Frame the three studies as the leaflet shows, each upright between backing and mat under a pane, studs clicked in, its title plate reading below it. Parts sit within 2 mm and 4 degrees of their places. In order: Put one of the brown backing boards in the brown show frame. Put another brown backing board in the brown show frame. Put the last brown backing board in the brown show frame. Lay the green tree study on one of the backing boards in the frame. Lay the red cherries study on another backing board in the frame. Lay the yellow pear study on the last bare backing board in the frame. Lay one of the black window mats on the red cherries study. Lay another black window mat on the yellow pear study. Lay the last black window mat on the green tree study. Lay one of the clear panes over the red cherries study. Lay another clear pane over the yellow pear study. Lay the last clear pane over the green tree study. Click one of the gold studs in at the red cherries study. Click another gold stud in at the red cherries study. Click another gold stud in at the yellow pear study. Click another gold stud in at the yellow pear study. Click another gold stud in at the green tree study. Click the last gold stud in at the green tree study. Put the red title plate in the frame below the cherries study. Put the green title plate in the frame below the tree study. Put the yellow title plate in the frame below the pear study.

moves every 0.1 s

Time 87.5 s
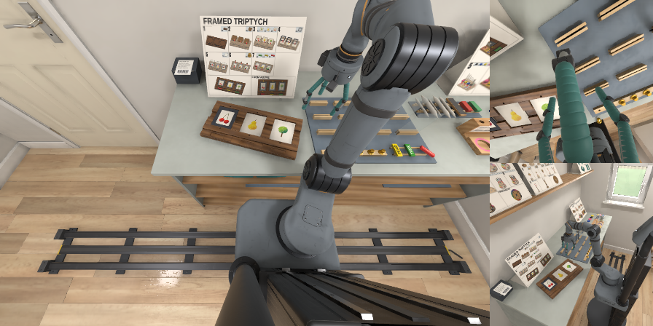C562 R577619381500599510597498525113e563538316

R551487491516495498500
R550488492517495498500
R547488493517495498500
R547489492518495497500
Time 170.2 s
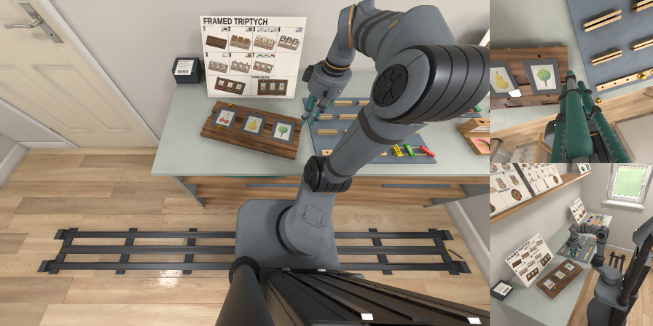C562 R562618358500600501592500540025e558536300

R549501478499496500500
R548501478499496500500
R547501477499496499500
R547502478499496499500
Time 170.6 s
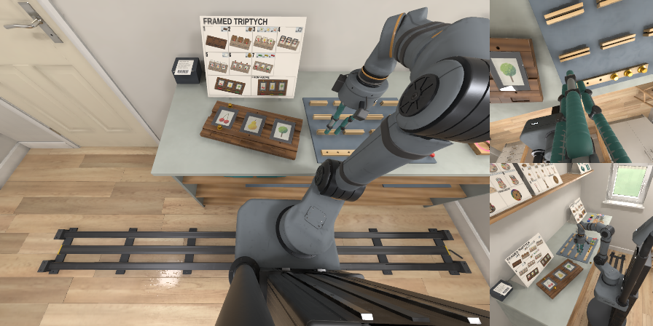C562 R580619350499600500589501545025e565536293

R548503478500497499500
R548505478500497499500
R545505479500497499500
R538506482
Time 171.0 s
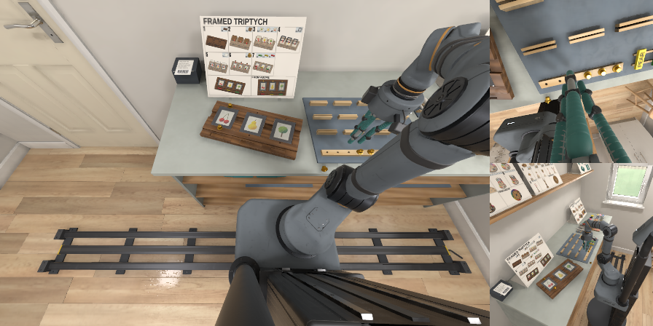C562 R602621339499600500587500549025e572536289

R533507485
R524508489
R515508493
R507506497
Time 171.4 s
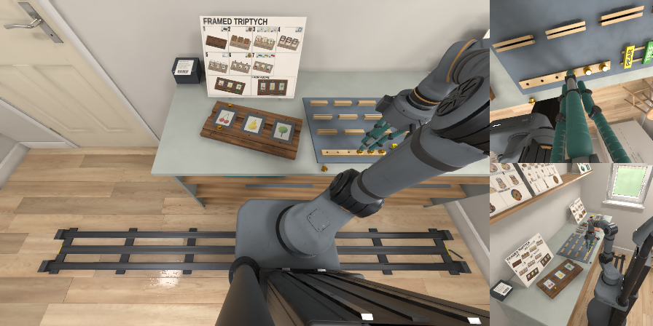C562 R611624335499600500587500550025e576536289

R503503499
hold
hold
R500508500
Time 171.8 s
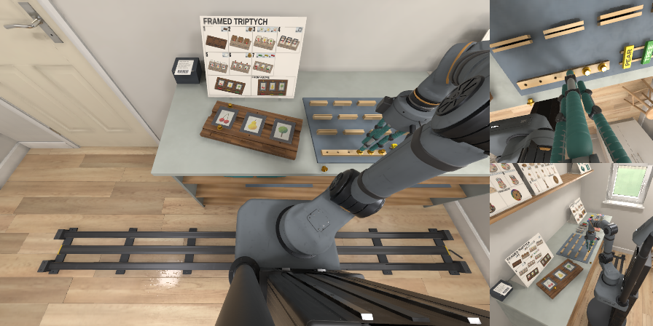C562 R611625335500600500587500549025e577536289

R500516500
R500517500
R499513500
R500508500
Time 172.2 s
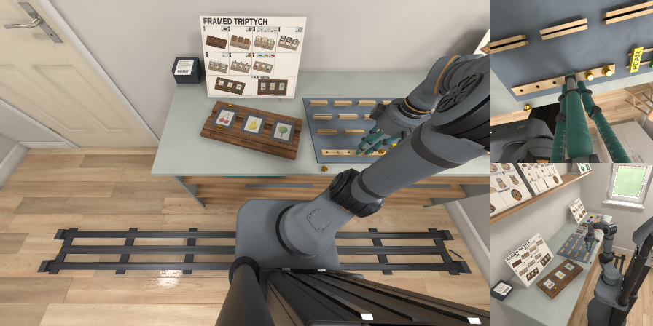C562 R611631335500600500587500549025e577537290

R500505500
hold
hold
hold
R500500500500500500481
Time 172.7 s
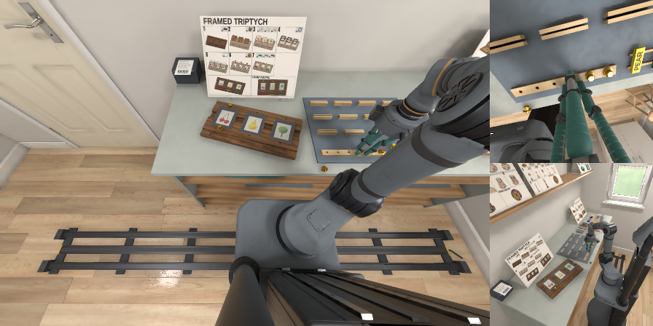C562 R611632335500600500587500549025e578537291

hold
hold
hold
hold
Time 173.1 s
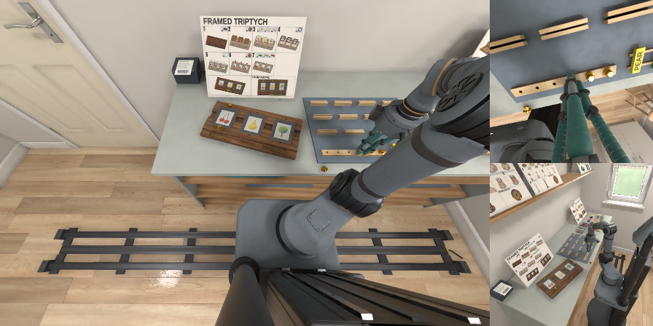C562 R611632335500600500587500549014e578537291

hold
hold
hold
hold
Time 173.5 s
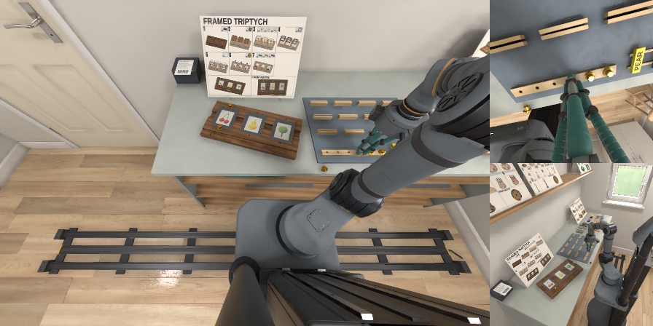C562 R611632335500600500587500549013e578537291

hold
R500496500
R500492500
R500489500
